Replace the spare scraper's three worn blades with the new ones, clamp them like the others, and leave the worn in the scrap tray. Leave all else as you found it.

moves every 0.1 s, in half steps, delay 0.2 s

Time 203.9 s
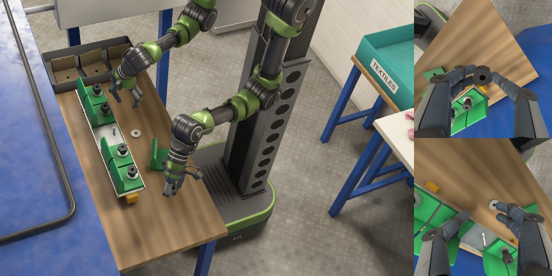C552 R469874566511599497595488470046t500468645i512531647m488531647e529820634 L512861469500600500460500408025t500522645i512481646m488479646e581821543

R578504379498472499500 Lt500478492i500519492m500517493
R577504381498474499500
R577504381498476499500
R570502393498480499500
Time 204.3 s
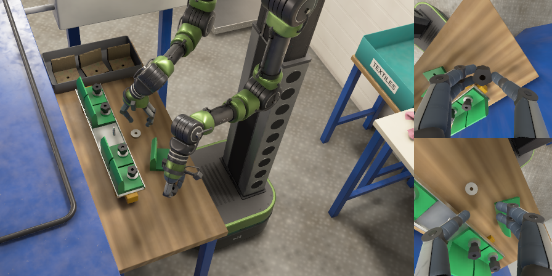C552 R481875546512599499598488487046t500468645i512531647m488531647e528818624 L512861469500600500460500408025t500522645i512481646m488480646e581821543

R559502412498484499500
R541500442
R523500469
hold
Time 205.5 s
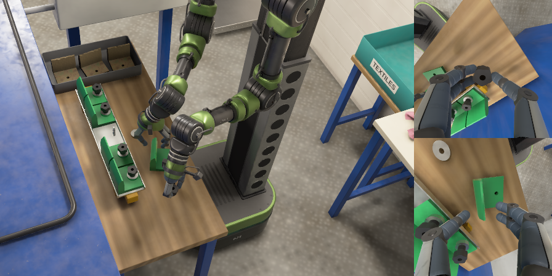C552 R494877525512599500599488500046t500468645i512531647m488531647e528813609 L512861469500600500460500408025t500522645i512481646m488480645e581821543

R501584503
R501568503
R501542503500500500500
hold
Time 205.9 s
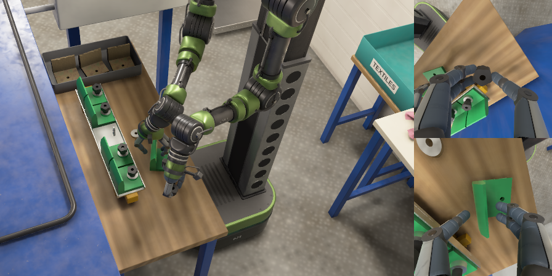C552 R494890526512599501599488500046t500468645i512531647m488531647e527812607 L512861469500600500460500408025t500522645i512481646m488480645e581821543

hold
hold
hold
Rt500505500i500495500m500494499
hold
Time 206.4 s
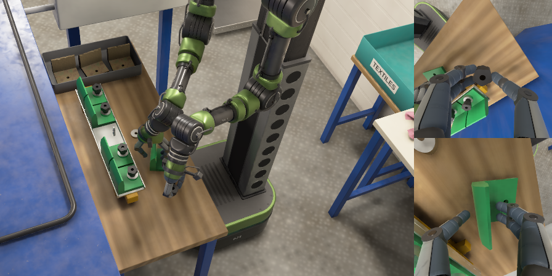C552 R494894526512599501599488500046t500468645i512531647m488531647e527811605 L512861469500600500460500408025t500522645i512481646m488480645e581821543

Rt500505500i500495500m500494500
Rt500505500i500495500m500495500
Rt500504500i500495500m500495500
Rt500504500i500495500m500495500
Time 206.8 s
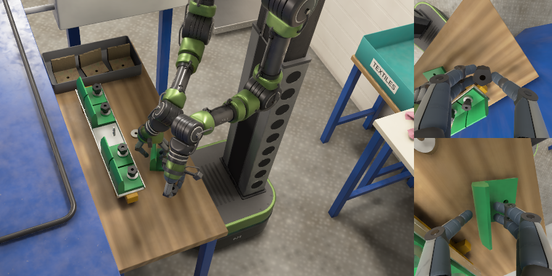C552 R494894526512599501599488500035t500473645i512526647m488525647e527811605 L512861469500600500460500408025t500522645i512481646m488480645e581821543

Rt500504500i500495500m500495500
Rt500504500i500495500m500495500
Rt500504500i500495500m500495500
Rt500504500i500495500m500495500
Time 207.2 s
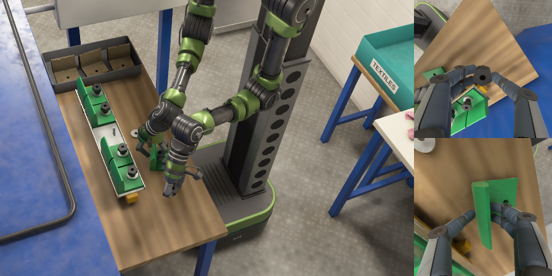C552 R494894526512599501599488500024t500478645i512520647m488519647e527811605 L512861469500600500460500408025t500522645i512481646m488480645e581821543

Rt500499500i500495500m500495500
Rt500505498i500496498m500496498
Rt500514494i500490495m500490495
Rt500523490i500484493m500485493
R499488502t500524489i500483493m500483493
R499468502
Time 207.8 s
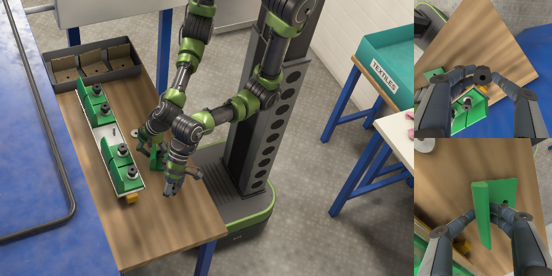C552 R494894526512599501599488500018t500480645i512515646m488515646e527811605 L512861469500600500460500408025t500522645i512481646m488480645e581821543

R497440503500498500500t500522490
R489410504500492500500i500482492
R474390508500486500500
R456382511500482500500
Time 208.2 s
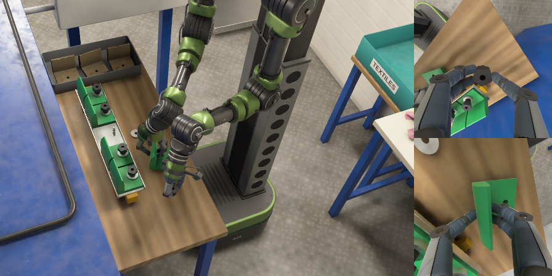C552 R494891526512599501599488501016t500482644i512516646m488515646e527812606 L512861469500600500460500408025t500522645i512481646m488480645e581821543

R437386514500478500500
R420394517500476500500
R409406518501474498500
R398416522500472500500
